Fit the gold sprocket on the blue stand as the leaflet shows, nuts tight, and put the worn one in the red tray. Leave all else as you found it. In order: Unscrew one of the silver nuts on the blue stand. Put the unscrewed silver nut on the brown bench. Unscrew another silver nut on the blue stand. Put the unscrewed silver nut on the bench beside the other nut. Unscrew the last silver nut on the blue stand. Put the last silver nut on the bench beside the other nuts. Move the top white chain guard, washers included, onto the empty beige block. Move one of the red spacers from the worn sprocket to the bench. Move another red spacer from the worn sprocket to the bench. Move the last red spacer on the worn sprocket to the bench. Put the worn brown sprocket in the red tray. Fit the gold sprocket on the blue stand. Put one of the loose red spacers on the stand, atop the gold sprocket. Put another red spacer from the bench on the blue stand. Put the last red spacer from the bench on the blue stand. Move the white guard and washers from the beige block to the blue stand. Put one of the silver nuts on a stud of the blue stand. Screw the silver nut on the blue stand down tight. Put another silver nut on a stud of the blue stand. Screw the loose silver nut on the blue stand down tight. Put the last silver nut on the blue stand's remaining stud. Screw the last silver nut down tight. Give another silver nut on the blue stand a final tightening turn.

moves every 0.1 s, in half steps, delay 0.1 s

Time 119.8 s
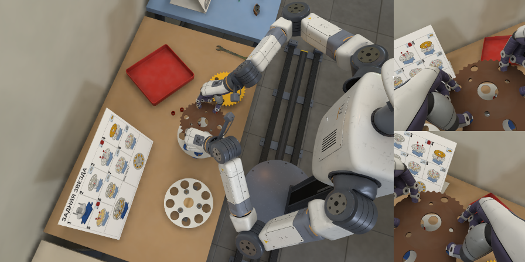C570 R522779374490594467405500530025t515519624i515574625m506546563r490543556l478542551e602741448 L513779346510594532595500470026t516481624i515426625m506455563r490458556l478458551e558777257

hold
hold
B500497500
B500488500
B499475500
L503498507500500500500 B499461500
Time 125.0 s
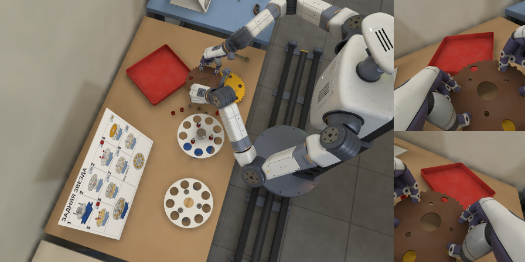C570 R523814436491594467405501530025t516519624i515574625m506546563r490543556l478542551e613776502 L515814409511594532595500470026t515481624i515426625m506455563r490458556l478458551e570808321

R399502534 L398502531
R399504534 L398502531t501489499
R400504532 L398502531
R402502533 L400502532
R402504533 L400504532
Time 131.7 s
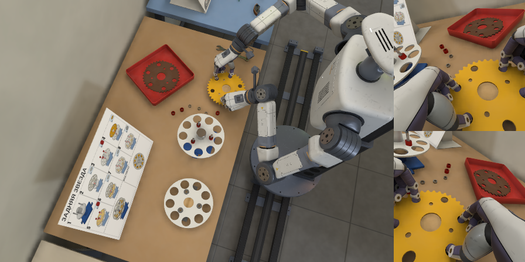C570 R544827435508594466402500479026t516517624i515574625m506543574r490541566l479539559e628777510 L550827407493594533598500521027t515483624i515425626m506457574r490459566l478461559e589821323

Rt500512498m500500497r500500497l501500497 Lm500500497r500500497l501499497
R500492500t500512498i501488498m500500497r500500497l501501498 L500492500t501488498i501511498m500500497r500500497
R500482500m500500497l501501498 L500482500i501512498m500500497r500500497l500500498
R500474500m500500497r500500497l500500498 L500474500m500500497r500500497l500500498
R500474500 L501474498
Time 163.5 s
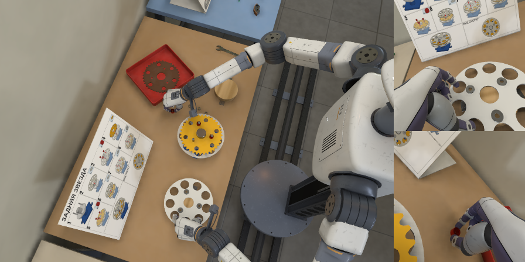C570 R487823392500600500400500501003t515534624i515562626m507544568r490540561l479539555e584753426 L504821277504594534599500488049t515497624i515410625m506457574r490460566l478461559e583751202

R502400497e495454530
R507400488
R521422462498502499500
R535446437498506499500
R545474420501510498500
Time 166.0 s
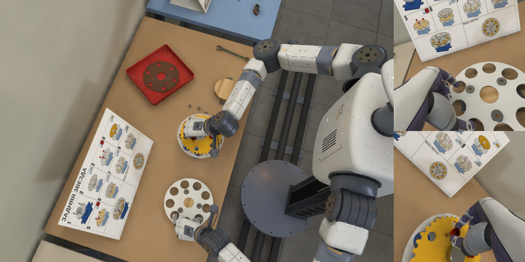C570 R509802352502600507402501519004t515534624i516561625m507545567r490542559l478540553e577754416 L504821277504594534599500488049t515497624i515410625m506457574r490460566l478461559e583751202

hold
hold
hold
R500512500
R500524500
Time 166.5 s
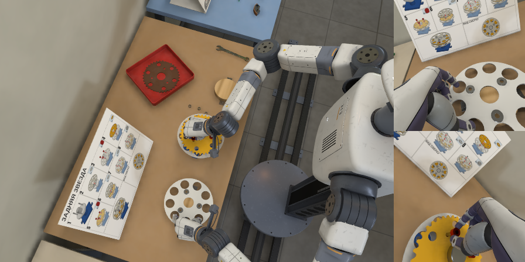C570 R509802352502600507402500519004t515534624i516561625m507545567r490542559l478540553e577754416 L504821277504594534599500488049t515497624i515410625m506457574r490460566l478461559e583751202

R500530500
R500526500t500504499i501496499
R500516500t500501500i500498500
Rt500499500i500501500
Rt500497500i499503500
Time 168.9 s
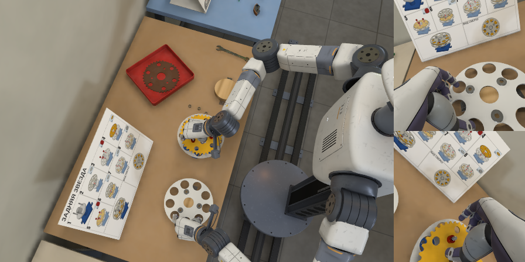C570 R508796344502600500401502511046t515505625i514589626m506543574r490541566l479539559e574752413 L504821277504594534599500488049t515497624i515410625m506457574r490460566l478461559e583751202

R484500393468470499500
R483502395468470499500e490512456
R482506392467470501500e490512451
R485528403471476501500e496518450
R488558424480484502500
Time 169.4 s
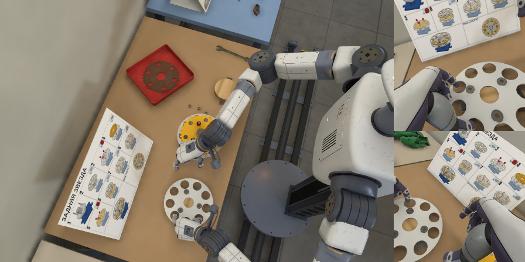C570 R504796318505597476401502487049t515503625i515591625m506543574r490541566l479539559e572755403 L504821277504594534599500488049t515497624i515410625m506457574r490460566l478461559e583751202

R493584451487490502500
R498596477
R500590496
R502570501
R501544503
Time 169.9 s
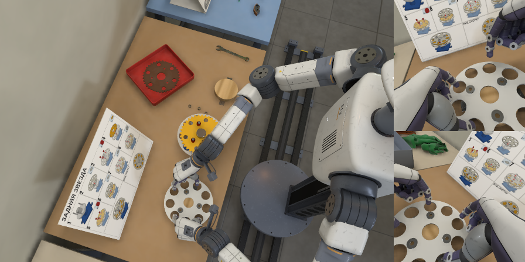C570 R502815306508594466402500478049t515503625i515591625m506543574r490541566l479539559e575762393 L503821277504594534599500488049t515497624i515410625m506457574r490460566l478461559e583751202

R499520502
R500506500
hold
hold
R498514499e490488501 L498514503
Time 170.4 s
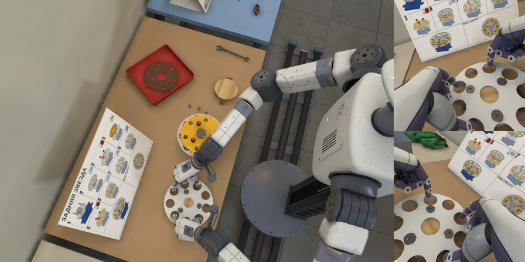C570 R502821306507594466402500478049t515503625i515591625m506543574r490541566l479539559e576764391 L504821277504594534599500488049t515497624i515410625m506457574r490460566l478461559e583751202

R498526499501498498500e485482498 L496526507
R497528501e490490494 L497530505
R499524502e500500493 L499526502498500499500
R500514500e502502497
L502504501500500500500
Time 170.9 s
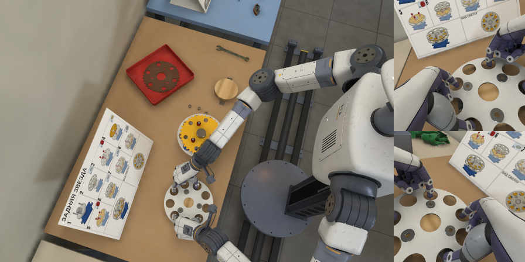C570 R502826306508594467403500477049t515503625i515591625m506543574r490541566l479539559e574762390 L503827278505594534599500487049t515497624i515410625m506457574r490460566l478461559e583755204

R500500500 L500500500
Rt500503499i500494500 Lt500495500i500505500
hold
Rt500504500i500494500 Lt500495500
Rt500506500i500494500 Lt500495500i500505500
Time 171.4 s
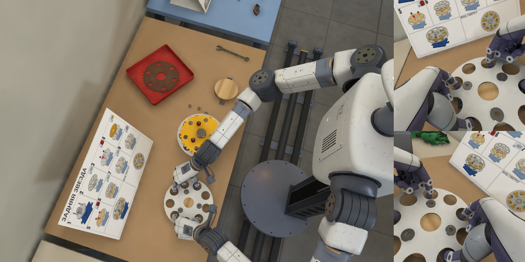C570 R502827306508594467403500477043t515506624i515585625m506543574r490541566l479539559e574763390 L503827278504594534599500487043t515493624i515414625m506457574r490460566l478461559e583755204

Rt500506500i500495500
Ri500495500 Lt500496500i500505500
Rt500504500i500495500 Lt500496500i500505500
Rt500501500i501498500 Li500505500
Rt500506500i501494500m500500499r500500499l500500499 Lt500499500i500502500
Rt500510499i501490499m500500497r500500497l501500497 Lt500494500i500506500m500500498r500500498l500500499
Rt501511500i501489499 Lt500490499i501510499m500500497r500500497l501500497
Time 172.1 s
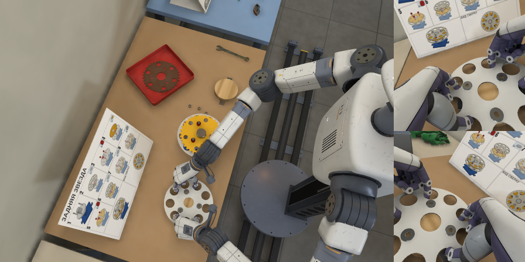C570 R502827306508594467403500477034t515512624i515579625m506543573r490541565l478539559e574763390 L503827278504594534599500487035t515488624i515420626m506457574r490460566l478461559e583755204

Rt501513499i501487498m500500497r500500497l501501497 Lt500489499i501511499m500500497r500500497
Rt500512499m500500497r500500497l500500498 L500498500t500487498i501513498m500500497r500500497l501499497
R500490500m500500497l500500498 L500490500m500500497r500500497
R500480500t500512499m500500497r499500497l500500498 L500480500t500488499m500500497r500500497l501499498
R499474502 L501476498m500500497r500500497l500500498
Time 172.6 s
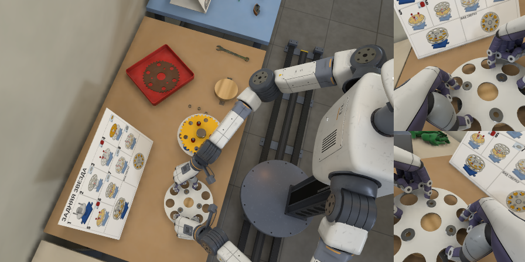C570 R502825306508594467403500477033t516513624i515578625m506543568r491540561l479540555e574762390 L503826278504594534599500487032t515486624i515422625m506457569r490460561l479460555e583755204

R501478503m500500497r500501497l500501498 L501478498
R500486500 L500486500m500500497r500499497l500500498
R500494500m500500497r500501498l500501498 L498494499
Lm500500497l500499498
hold
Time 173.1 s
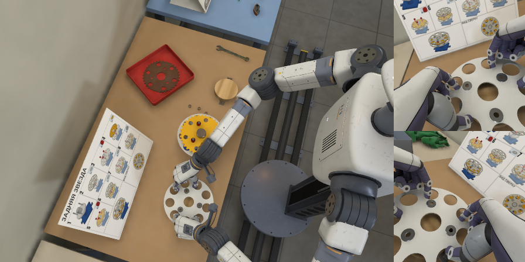C570 R502822306508594467403500478033t516513624i515578625m506543564r490541557l478541552e573761392 L503822278504594534599500487033t515487624i515422625m506457565r490459557l479460552e582753203

Rm500501499r500501499l500501499 Lm500499498r499499499l500499499
R499486502 L501486498
R499464502 L501464498
R499436502 L500436500m500499500r500498499
R501412503e481466526 L500412500
R503402521e484460542 L503402518
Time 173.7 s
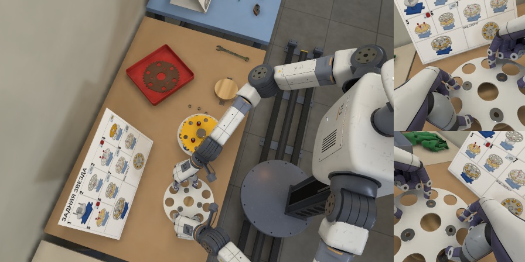C570 R502815306508594467403500477033t516513624i515578625m506544563r490542556l478542551e572759394 L503815278504594534599500487033t516486624i515422625m506455563r490458556l478459551e582749201

R509412550e494464562 L508412547
R513438581e509474583 L514436579
R516470604e526484594 L517468602e468568551
R518490615e539490597 L519490613
R519498618e547488595 L518498615
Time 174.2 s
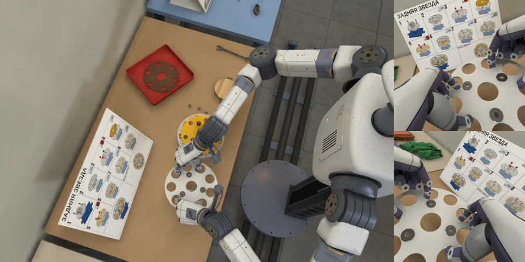C570 R504797320507594467403500478033t516513624i516578625m506544563r490542556l478542551e573752410 L506797292504594534599500488033t516486624i515422625m506455563r490457556l478459551e576751204

R522502617e552486591 L520500616501500498500
R522502617e553482585 L520500616
R521502619 L521500614
R519500618 L521500614
R518500612501500498500 L519500610
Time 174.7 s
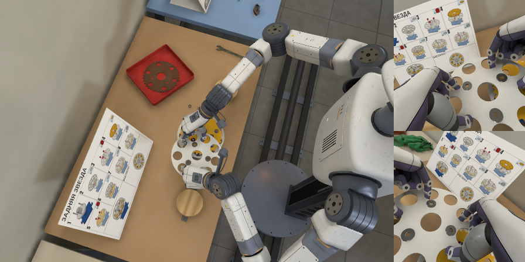C570 R510797353508594467403500478033t516513624i515578625m506544563r490542556l478542551e589747437 L511797325505594534599499487033t515487624i515422625m506455563r490457556l478459551e566773234

R518502608 L517502605
R514510584 L515512582
R510526553 L509526550e497514543
R503530521 L503530518
R500518504 L499518502
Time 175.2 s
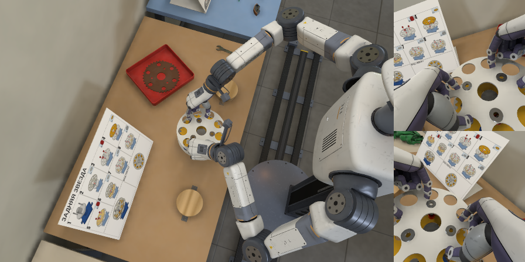C570 R514799374508594467403501478033t516513624i515578625m506544563r490542556l478542551e599745445 L515799345505594534599499487033t515486624i515422625m506455563r490457556l478459551e564779250

hold
hold
hold
R502504501 L501504498
R503508499 L502508497
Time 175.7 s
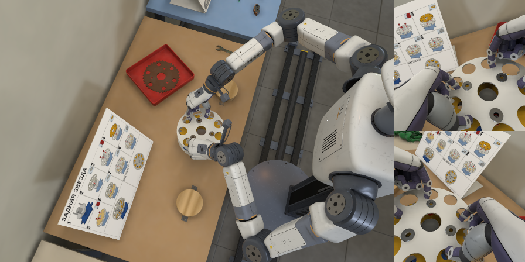C570 R514801374509594467403501478033t516513624i515578625m506544563r490542556l478542551e599746445 L515802346505594534599499487033t515486624i515422625m506455563r490457556l478459551e564779250

R503512499 L502512497
R500512500 L501512498
R499512502 L498512499
R499512502 L498510499
hold
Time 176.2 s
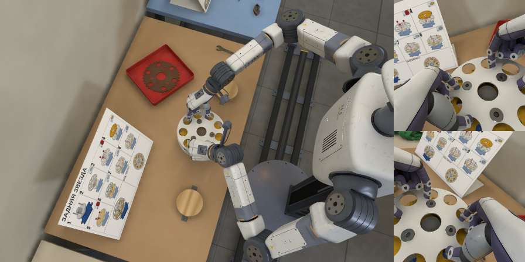C570 R514804374509594467403501478033t516513624i516578625m506544563r490542556l478542551e599747444 L515804346505594534599499487033t516486624i515422625m506455563r490457556l478459551e565780250

L501502498
hold
R502500501
hold
R499504502 L498506499
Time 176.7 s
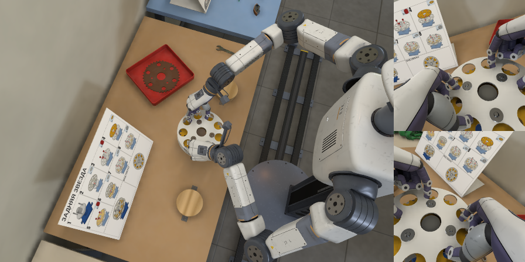C570 R514805374509594467403501478033t516513624i516578625m506544563r490542556l478542551e599747444 L515805346505594534599499487033t516487624i515422625m506455563r490457556l478459551e566780249

R499514502 L498514499
R500516500t500506500i500494500 L498516499t500494499i500506499
R500510500t499500500i500499500e497498501 Lt500499500i499500500
Rt500498500i500502500 L501502498t500502500i500498500
Rt500496500i500504500 Lt500504500i500496500
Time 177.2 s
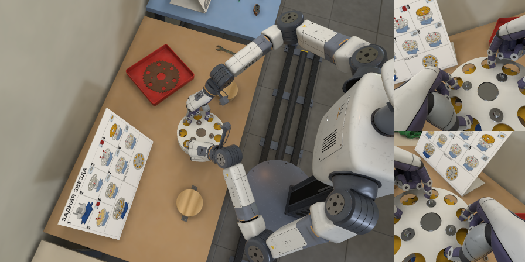C570 R514807374508594467403501478035t516511625i515579625m506544563r490542556l478542551e599748444 L515808346505594534599499487035t515488624i515420625m506455563r490457556l478459551e566781249

Rt500490500i500511500m500499503r500499502l500499501 Lt500510500i501490500m500501503r500501502l500501502
Ri500511500m500500506r500497503l501497503 Li500488500m500501507r500504503l501503503
Rt500495500i500507500m500499507r500499506l500499504 Lt500505500i500493500m500502507r500501505l501501505
Rt499500500m500500506r500499504l500499503 Lm500501507r500501503l500501503
Rm500500505r500500503l501499506 Li500501500r500499505l500500502
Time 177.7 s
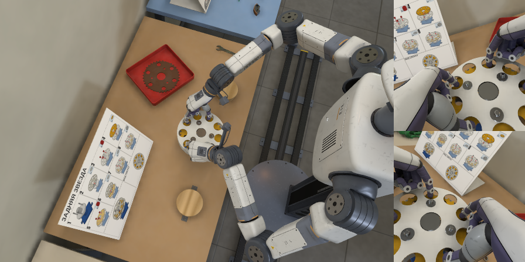C570 R514808374508594467403501478050t516502625i515591625m506543569r490540561l478540554e599747444 L515808345505594534599499488050t516497624i515409625m506457570r490459560l479461555e567781249

R500500500r500500502 Lm500499503l500500502
Rm500500502r500500502
Rr500500502 Lr500500502l501500502
Rm500500501r500500502 Lm500500501
R500498500 L500496500l500500502
R500484500 L500480500r500501501
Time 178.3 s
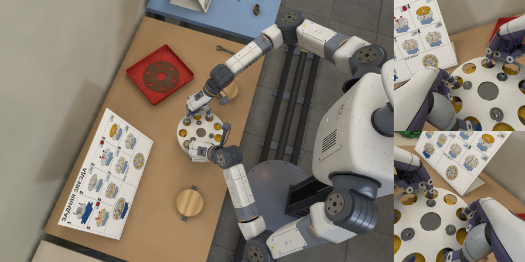C570 R514808374509594467403501478049t515503625i515591626m506543574r490540565l479539559e599747444 L515808345505594534599499488049t515497624i515409625m506456574r490459565l479461558e567781249

R500468500r500500501 L500460500l500500501
R501454506 L500438500
R507448511504502500500 L499424494498502499500e467480503
R520460532518512502500 L499434478494514501500e466470479
R534478552531520503500 L500454458490528505500
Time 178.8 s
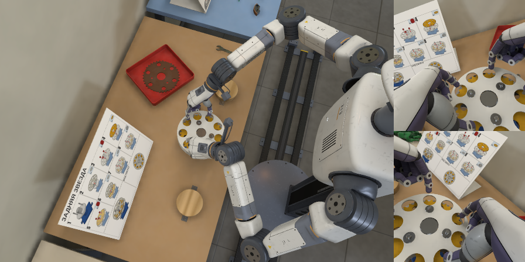C570 R516798377507596472402502481049t515503625i515591626m506543574r490540566l479539559e601743447 L515793344506594533599499484049t515497624i515409625m506456574r490460566l478461560e561777249

R538490561537526504500 L502474440488538509500
R537492558535524505500 L502484436486544510500
R530496547528520503500 L502490433485546509500
R520498536522514502500 L501490434485546509500
R509500520513508501500 L502490436484546511500
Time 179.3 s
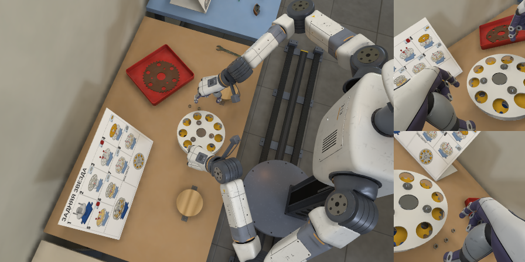C570 R523796390501600496400501499049t515503625i515591626m506543574r490540566l479539559e606741451 L516789329507598519588503452049t515497624i515409625m506456574r490460566l478461560e558767233

L503492434484546511500
L503492434485546509500
R501500498 L502490436485544509500
L503492446486538508500
L503494457490530505500
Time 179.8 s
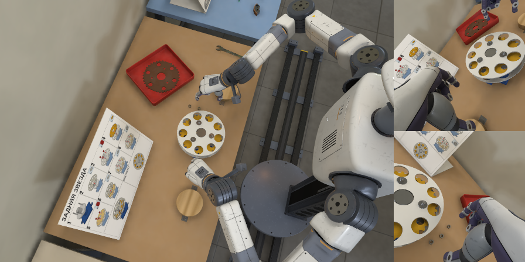C570 R524796392500600500400500501049t515503625i515591626m506543574r490540566l479539559e607741452 L516786311502600503562502421049t515497624i515409625m506456574r490460566l478461560e560752216

L500498477493516503500
L499498490497506501500
L500500500
hold
hold
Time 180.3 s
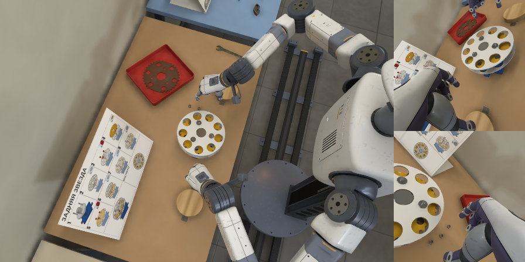C570 R524796392500600500400500501049t515503625i515591626m506543574r490540566l479539559e607741452 L516786307500600499553499415049t515497624i515409625m506456574r490460566l478461560e560746211

hold
Rt500496500i499504500
Rt500491500i499510500
Rt500487499i500513499
Rt501489498i501509498
hold
Rt500497499
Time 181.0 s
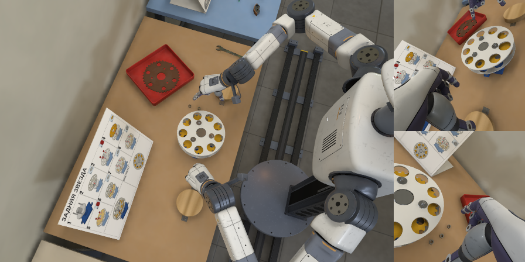C570 R524796392500600500400500501070t515489623i515605624m506543574r490540566l479539559e607741452 L516786307500600499553499415049t515497624i515409625m506456574r490460566l478461560e560746211

hold
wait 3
R502520501t500513502i499487502
R502538501t500517500i499483498
R502550501t500515498i500485496e501514494
R499548502t500510493i500488486
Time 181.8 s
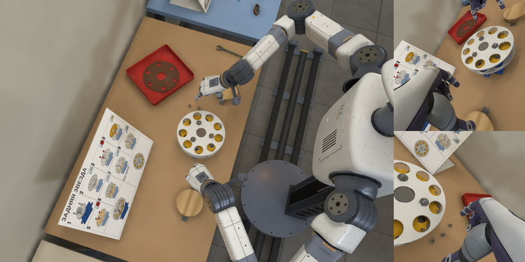C570 R524799392500600500400500501055t515498624i515593625m506544574r490540566l479539559e607742451 L516786307500600499553499415049t515497624i515409625m506456574r490460566l478461560e560746211

R500548500t501511486i502489485
R500550500t501510486i502490489
R500548500t501511489i501490495
R501548503t501511495i501491499
R501548503t500507498i500495500
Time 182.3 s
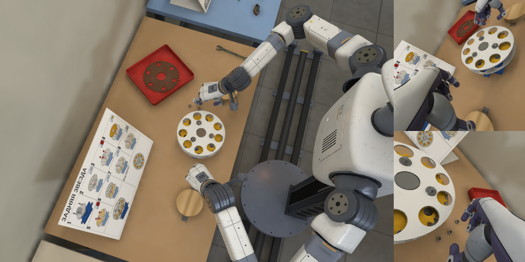C570 R524813393500600500400500501024t516518607i517572608m506543574r490540566l479539559e608748448 L516786307500600499553499415049t515497624i515409625m506456574r490460566l478461560e560746211

R500548500t500504500i500495500
R500548500t499500500i500498499
R502548501t501506498i502490496m500500498r500501498l500501499
R502548501t501503500i500499500m499500500r499500500l500500501e499516490
R500544500m500500501l500500501
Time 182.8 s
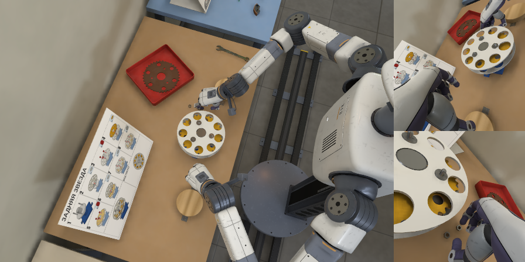C570 R524826393501600500400501501011t517527606i518563606m506543573r490540565l479539559e608753445 L516786307500600499553499415049t515497624i515409625m506456574r490460566l478461560e560746211

R499528502t501507498i501495499m500500499r500500499l500500499
Rt500501500i500501501m500500501r500500501l500500499
Rr500500501l500500501
Rt500497501m500500501r500500501l500500501
Ri499502500
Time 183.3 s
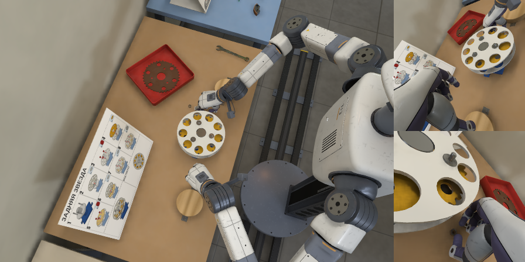C570 R524831393500600500400500501009t517530606i518564608m506543574r490540566l479539559e608755445 L516786307500600499553499415049t515497624i515409625m506456574r490460566l478461560e560746211

R500508500500498500500
R498520499500496500500
R499526497
R498524499
R500518500t500505500i501495500
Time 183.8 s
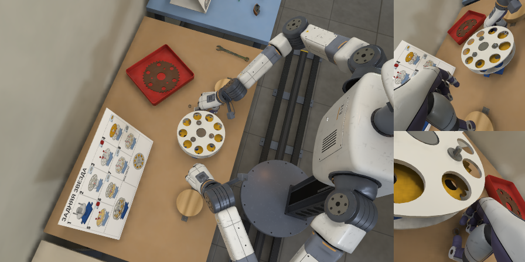C570 R524834393500600500400500499011t518528606i517566608m506543574r490540566l478539560e608756443 L516786307500600499553499415049t515497624i515409625m506456574r490460566l478461560e560746211

hold
Ri501495500
Ri500496500
Ri500496500
Rt500501500i500496500
